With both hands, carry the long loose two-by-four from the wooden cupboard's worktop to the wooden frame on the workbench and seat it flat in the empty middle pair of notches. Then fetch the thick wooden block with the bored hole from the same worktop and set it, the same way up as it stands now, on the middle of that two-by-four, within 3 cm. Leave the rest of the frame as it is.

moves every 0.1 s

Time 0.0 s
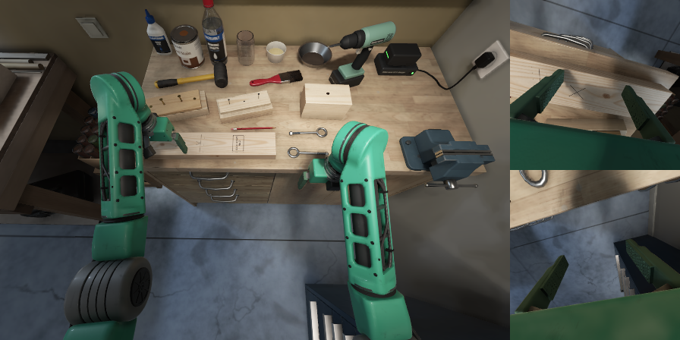C568 R546645295500600500600500499104e554605203 L426645325500600500400500501104e434602233

hold
R497498502500497500500 L499499500500503500500
R493495506500492500500 L498497501500507500500
R487491510500487500500 L496494502500512500500
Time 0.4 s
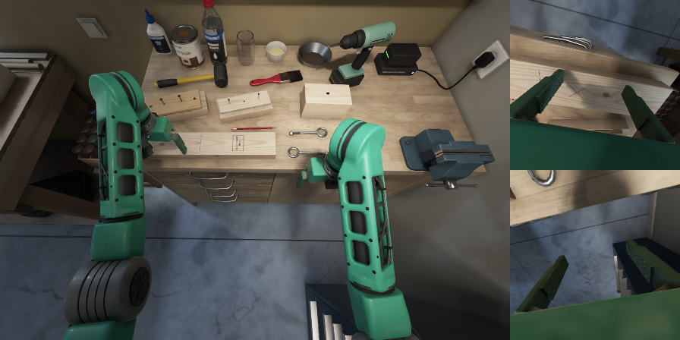C568 R545643296500600500600500506104e554604205 L425644325500600500400500508104e434602233

R483489514500483500500 L494492503500517500500
R480490516500481500500 L492492503500519500500
R480492517500481500500 L491494503500519500500
R479494517500480500500 L490495504500519500500
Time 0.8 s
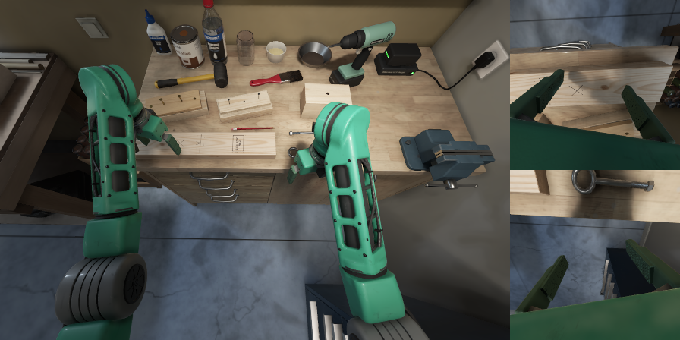C568 R537640302500600500596500529104e552600212 L423641326500600500405500531104e433599235

R479496517500480500500 L490495504500519500500
R478497517500480500500 L490496504500519500500
R479498517500481501500 L490497504500519500500
R479499517501481501500 L490498504500519500500
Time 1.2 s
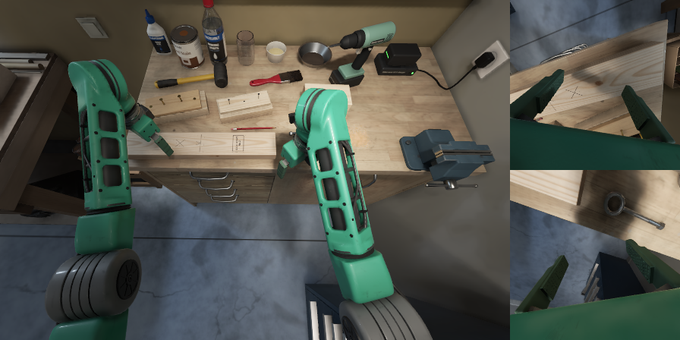C568 R528638310500600499582500557104e549597219 L418640328500600500419500558104e431596236

R479500517501480500500 L490497504500520500500
R478500517500480500500 L490498503500520500500
R478499518500480500500 L490498504500519500500
R478499518500481500500e490487517 L490498505500519500500e498497503
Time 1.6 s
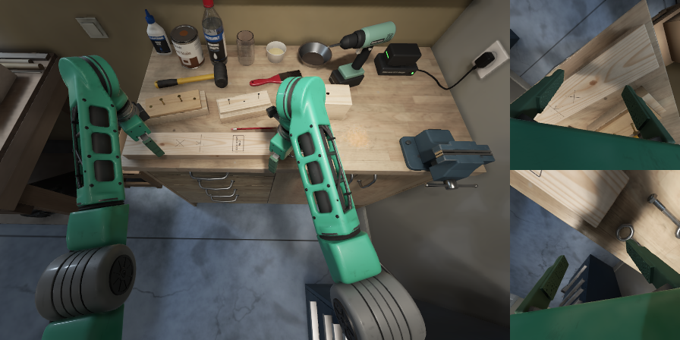C568 R519638317500600500562500578104e545594227 L414639330500600500438500579104e430593238

R478500517501481500500 L489499504500519500500
R479500517501480500500 L489500503500519500500
R479501517500480500500e494496509 L490500504500519500500e496488503
R479500518500481501500 L490500504500519500500
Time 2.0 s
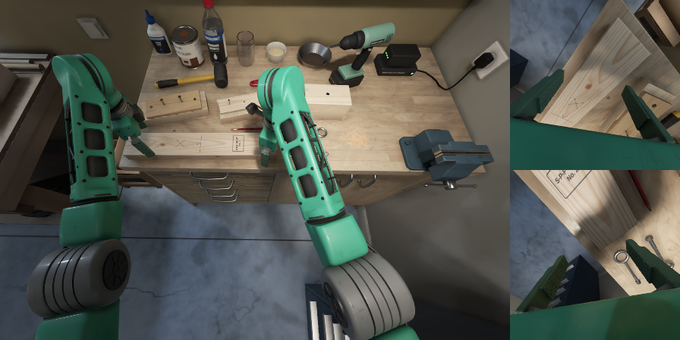C568 R510639324500600500538500593104e540590234 L410639331500600500462500593104e428592240

R478500518500481500500 L489499505500519500500
R478499518500480500500 L490500504500519500500
R478499517500480500500 L490500504500519500500
R482500516501483500500 L491500504500517500500
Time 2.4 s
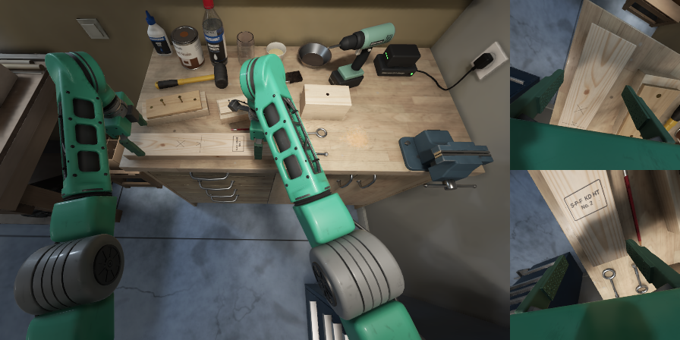C568 R501639331501600500511500599104e535584242 L405640333500600499488501599104e426589242

R484500513501485501500e491494512 L492500503500514500500
R490503508500490501500e494502509 L495502501501509500500e498499502
R495506504e497506505 L498507500500504500500e500499499
R499506501e499503501 L499506500e500500499
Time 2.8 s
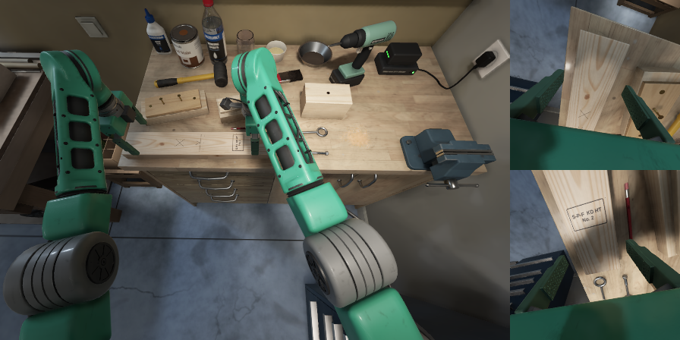C568 R497639334500600499499501600104e532582247 L404639334500600500500500600104e425586242

R500504500e500505499 L500505500e500500500
R501502500e501503499 Le500502499
hold
R500500500
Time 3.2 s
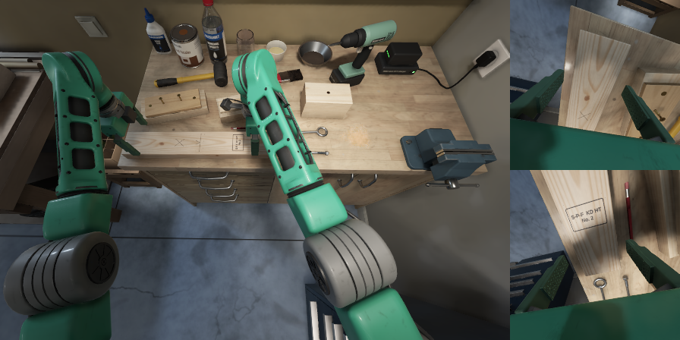C568 R497640334500600500499500600104e532583246 L404640334500600500499500600104e425586242

hold
hold
R500509501 L500509501
R501518501501500499500 L500518501501500500500
R501527501 L501527500
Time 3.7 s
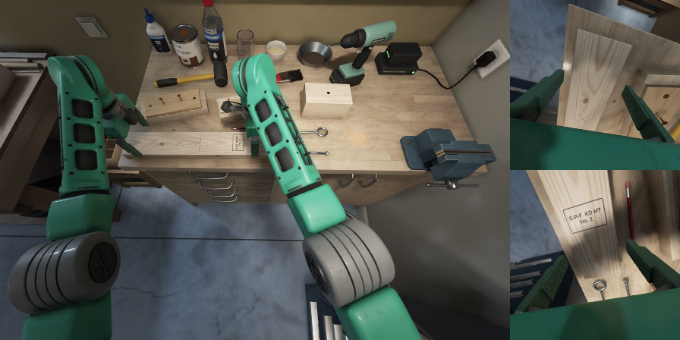C568 R497642334500600500500500600104e532584246 L404642334500600500499500600104e425588242

R500530500 L500530500
R500527500 L500528501
R500521500 L500521501
R500512500 L500511500
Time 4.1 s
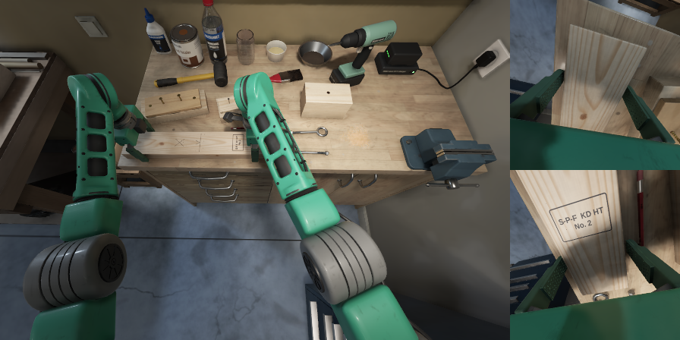C568 R498653334501600500500500600104e532588246 L404653334500600500499500600104e425592242

hold
L500500500
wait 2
R500500500500500500460 L500500500500500500460
R500500500500500500460 L500500500500500500460
R500500500500500500460 L500500500500500500460
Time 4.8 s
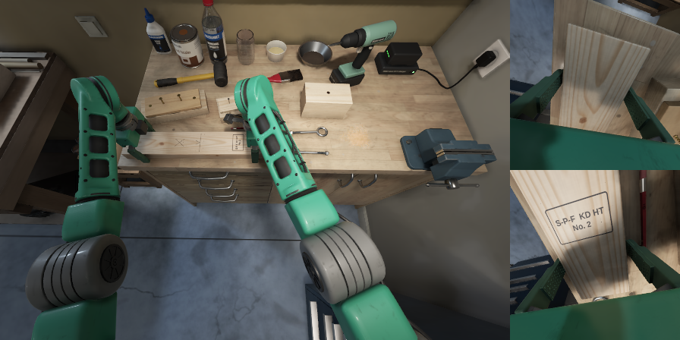C568 R498655334501600501500499600104e532589246 L404655334500600501499499600104e425593242

hold
L500500500500500500460
R500500500500500500460 L500500500500500500460
R500500500500500500460 L500500500500500500460
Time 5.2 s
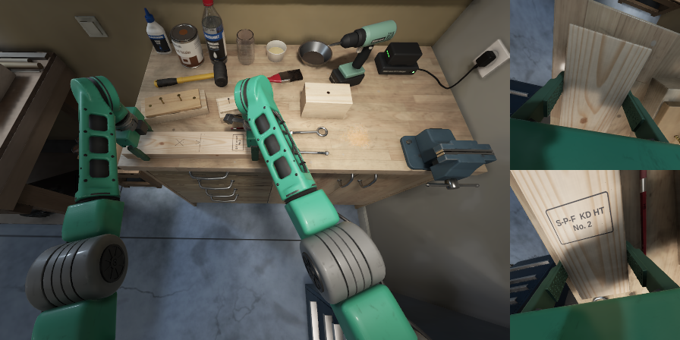C568 R498655334501600501500499600089e532589246 L404655334500600500499500600089e425593242

R500500500500500500490 L500500500500500500490
R500500500500500500490 L500500500500500500490
R500500500500500500490 L500500500500500500490
R500495500 L500495501
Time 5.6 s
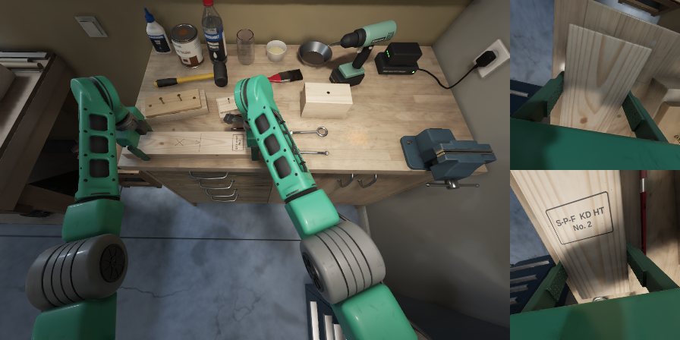C568 R498655334501600500500500600089e532589246 L404655334500600500499500600088e425593242

R500487500 L500487501
R500473501 L500472502500501501500
R500459501500501500500 L500458503
R505449499 L505449502
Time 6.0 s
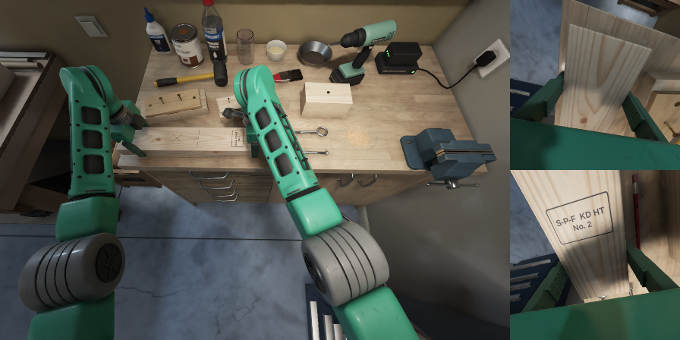C569 R498646334500600500500500600089e532586246 L404646334500600500500500600088e425589242

R513446496500501500500 L513447500500502500500
R523451493500501500500e505492497 L524451497e509478498
R533457490499501500500 L533458494
R538463489 L539463493500502500500
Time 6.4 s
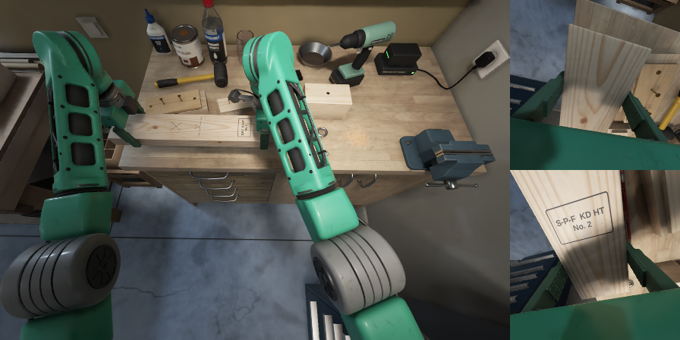C568 R504630332501600500501500600089e536583243 L410629333500600500501500600088e429582241

R540467489499501500500 L540468492
R534473490 L534473493
R525479493500501500500 L526480495500501500500
R515487495 L516487498
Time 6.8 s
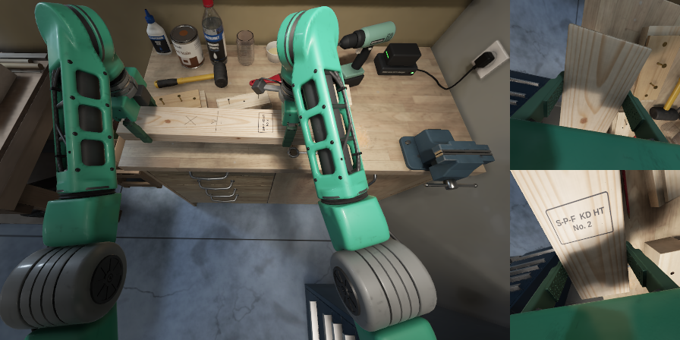C569 R520617327501600500503500600089e542581239 L426617330500600500503500600088e434579239

L507494499
R501497500
hold
Re500487499
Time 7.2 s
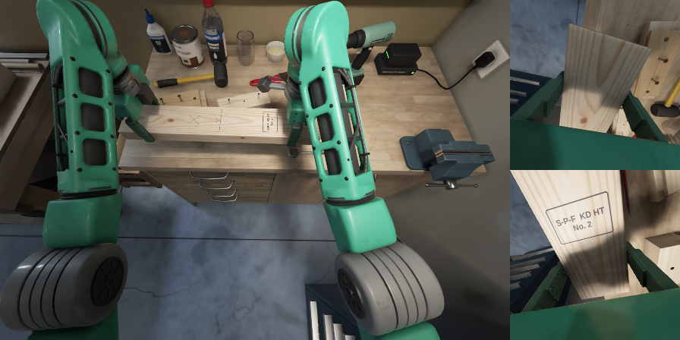C569 R522616327501600500503500600089e543580239 L428616330500600500503500600088e434578239

hold
Re500489499
Re501492498 Le500500500
hold
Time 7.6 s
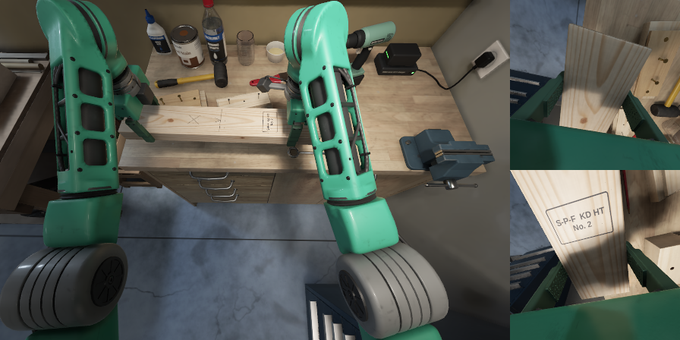C569 R522616327501600500503500600089e543579238 L428616330500600500503500600088e434579239

hold
hold
hold
B500502500
